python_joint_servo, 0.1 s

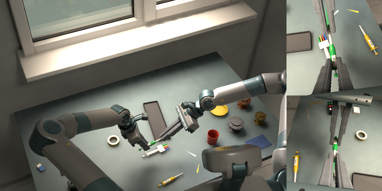R joints 106 37 -117 115 -65 27 -27, 552 0 893, 4 70 -71, 100 -5 0, 6. L joints 112 35 -124 111 116 -42 146, 556 80 857, -3 -43 -90, -100 6 0, 13. Torso joints 597. Camera -414 412 2231, 66 -22 -72, -31 -95 0
right.servo_j([1.853, 0.646, -2.048, 2.008, -1.138, 0.464, -0.478])
right.gripper.move(0.006)
left.servo_j([1.958, 0.612, -2.171, 1.944, 2.020, -0.734, 2.542])
left.gripper.move(0.013)
torso.move(0.597)

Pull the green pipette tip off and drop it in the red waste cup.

right.servo_j([1.858, 0.681, -2.035, 2.018, -1.122, 0.493, -0.501])
right.gripper.move(0.000)
left.servo_j([1.958, 0.614, -2.171, 1.944, 2.020, -0.736, 2.540])
left.gripper.move(0.000)
